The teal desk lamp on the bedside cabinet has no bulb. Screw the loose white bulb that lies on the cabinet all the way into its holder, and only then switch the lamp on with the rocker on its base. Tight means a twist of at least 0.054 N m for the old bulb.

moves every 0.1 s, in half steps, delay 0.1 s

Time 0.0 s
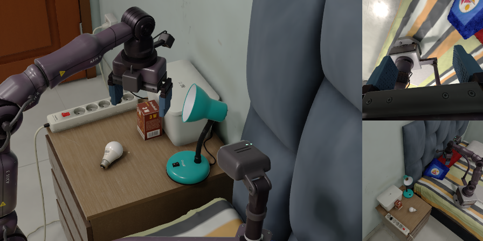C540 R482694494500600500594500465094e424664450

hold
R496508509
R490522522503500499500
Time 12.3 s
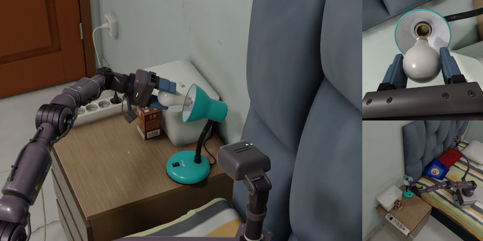C540 R498757584595532502468594512055e432722514

R531512498498498504500
R531510498498500504500
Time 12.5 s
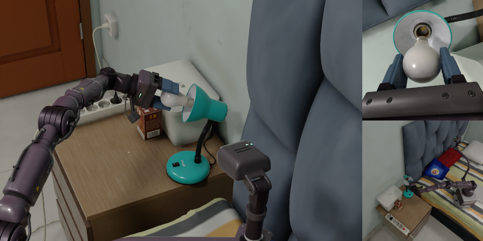C540 R501758584594534502466593511055e434723513

R529510499
R524508500
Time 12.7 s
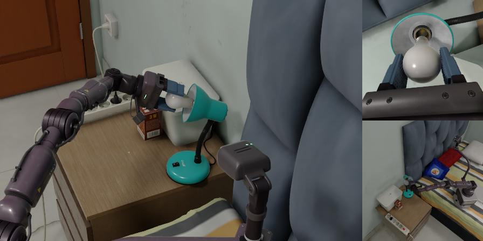C540 R505759584594535502465593511055e436726513

R520506500
R517506501
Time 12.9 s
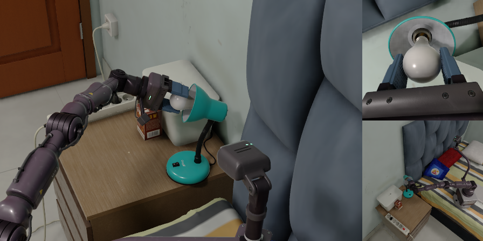C540 R507760584594535502465593511055e438728513

R517506501
R515504500504500500500
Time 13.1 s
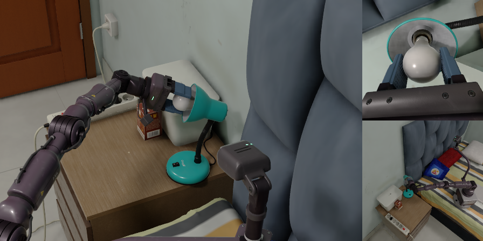C540 R509761584594535502465593511055e439731513

R508502501524508500500
R504500502548516501500
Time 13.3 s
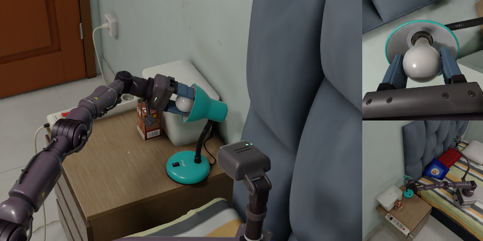C540 R510761584594535502465593514055e439732513

R503500499572526501500
R501500498591532501500
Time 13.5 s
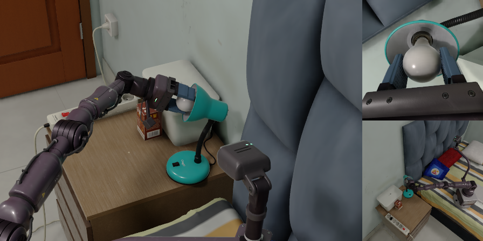C540 R511761584594535502467587537055e439731513

R501500498600536502500
R503500497603536504500
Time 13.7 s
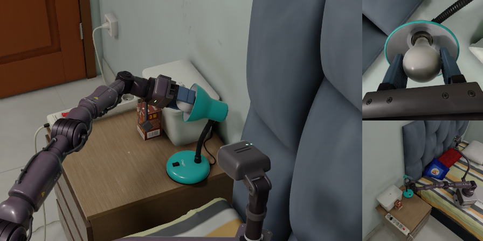C540 R511761584594534503474567569055e439730513

R502500496604536502500
R502500496602536501500
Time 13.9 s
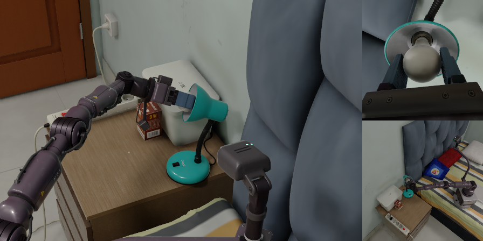C540 R511760583594534503484535592055e438728513

R501500498602536501500
R501502498604536502500
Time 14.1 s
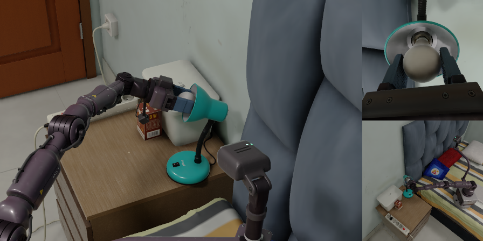C540 R511760583594533503497498600055e438728513

R501502498604536502500
R499502497601536503500e503496499
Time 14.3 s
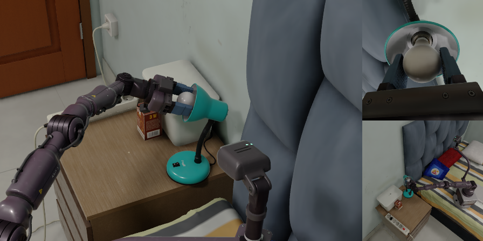C540 R511760583595532503511460591055e437728513

R499504497601536503500
R501504498602536501500
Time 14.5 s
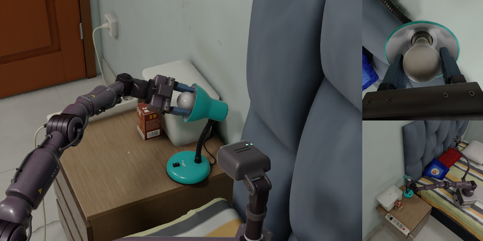C540 R511761582595532502522430568055e437728513

R500504500602536501500
R500504500602536501500
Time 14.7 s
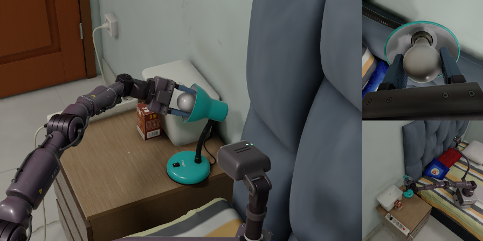C540 R511761582595532502530410533055e437728513

R499504502605536500500
R499502502603536499500
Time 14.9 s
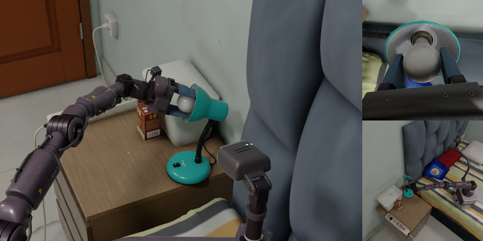C540 R511761582595532501532406493055e437729514

R499502502602536501500
R499502502602536501500
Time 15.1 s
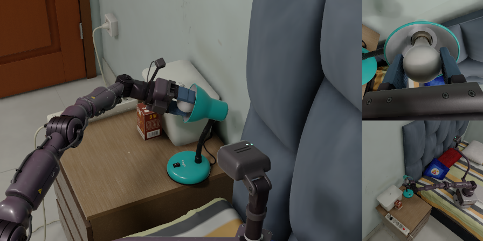C540 R511762582595532501529416453055e437730514

R499502502602536501500
R501502503602536501500
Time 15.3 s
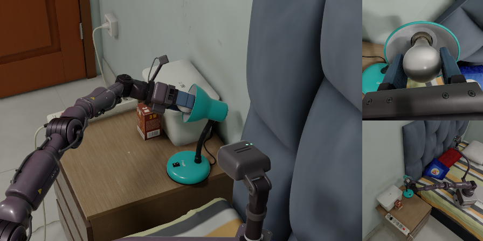C540 R511762582594533500521441422055e436731514

R500500504602536501500
R501500503604536502500
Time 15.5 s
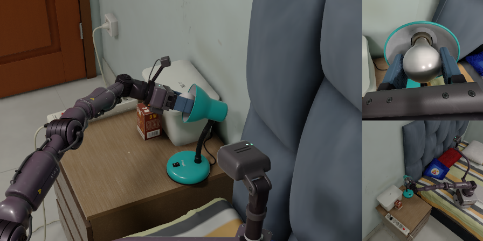C540 R510762583594533500509475404055e437733514

R501500503604536502500
R500498504602536501500
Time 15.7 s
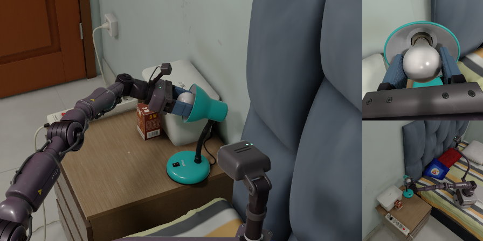C540 R511762583594534500499504400055e437733514

R502498505602536501500
R503498503600536502500
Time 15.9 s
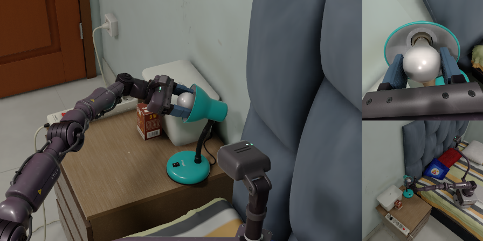C540 R510762583594534500485541410055e437734514

R501498503581528500500
R501498503559520500500
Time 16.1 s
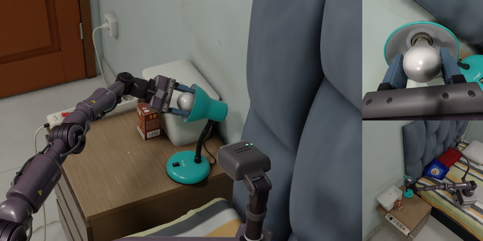C540 R511762584594535500472575440055e437735514

R502498501530510500500
R500500500511504500500
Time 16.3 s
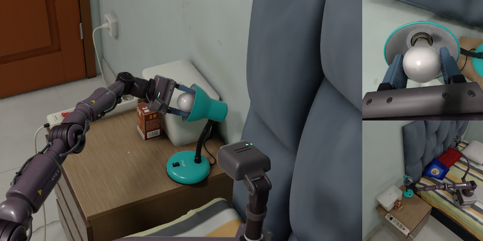C540 R511762584594535501469584454055e437735514

hold
R500500500
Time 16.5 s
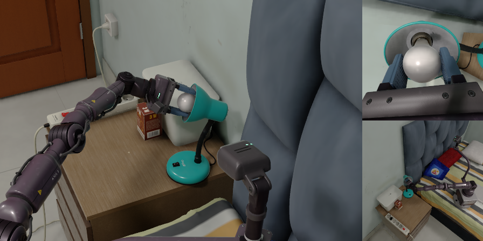C540 R511762584594535501469586459055e437735514

R500500500498500499510
hold
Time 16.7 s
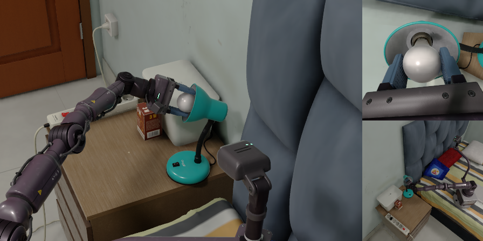C540 R511762584594535501469586459055e437736514

hold
hold
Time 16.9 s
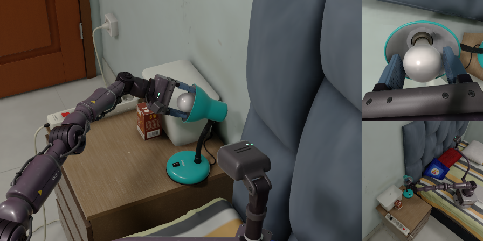C540 R511762584594535501469585459065e437736514

R500500500496498500500
R501500498479490497500
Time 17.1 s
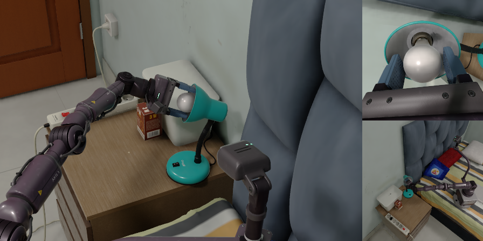C540 R511762584594535501469585457065e437736514

R502498496457480494500
R502498496430470495500
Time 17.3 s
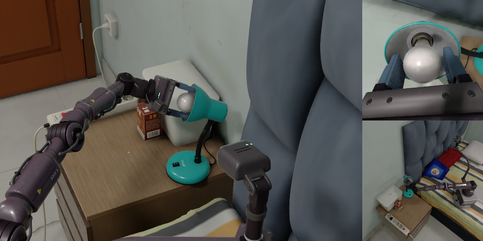C540 R511762583594533502474578443065e436732514

R501498498409466497500
R500500500400466498500
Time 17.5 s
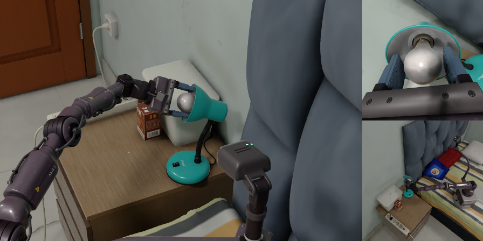C540 R511761583594533503484554418065e435730514

R500500500399466497500
R500500500399466497500
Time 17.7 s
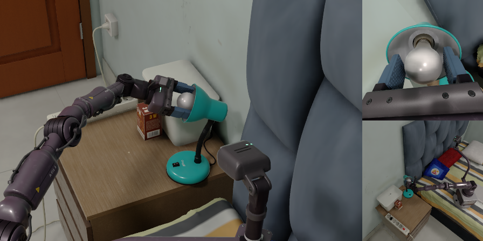C540 R511762583594533503496520402065e436730514

R500500500399466497500e510496498
R501500498399464497500
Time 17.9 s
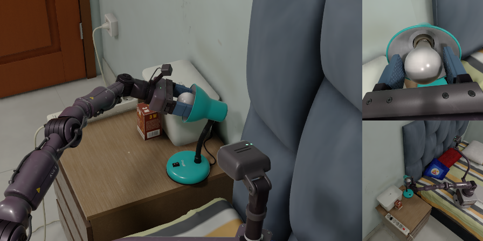C540 R511762583594533503506491401065e436730514

R500500500399464497500
R500500500399464495500
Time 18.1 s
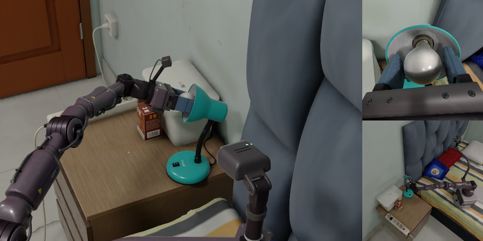C540 R511761583594533503521447418065e437729514

R500500500399466497500
R500500500399466497500
